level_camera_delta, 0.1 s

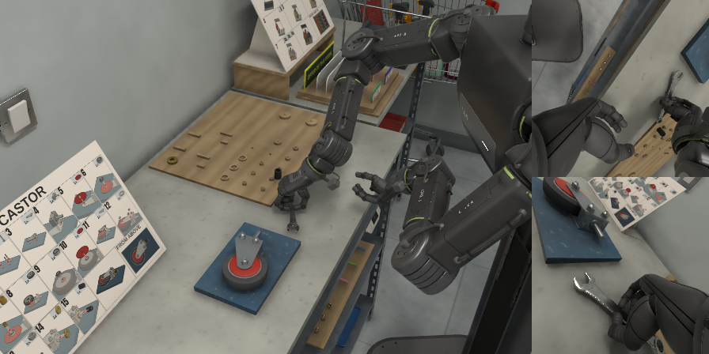R 63 931 1076, 0 100 0, -100 0 -6, 3, tips 15 27 90, 16 49 91, 5 37 56, -8 35 50, -18 33 45. L 228 852 1090, -78 0 62, 0 -100 0, 25, tips 12 -21 105, 20 -58 106, 5 -59 105, -8 -34 56, -18 -33 50. Base. Camera 938, 0 61 79, 100 0 0

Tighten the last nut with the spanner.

R500491499500500500497t500504499i501495498m500500500r500500500l500500501 L500500500500500500501t500500500i500500500m500500500r500500500l500500500 B500500500
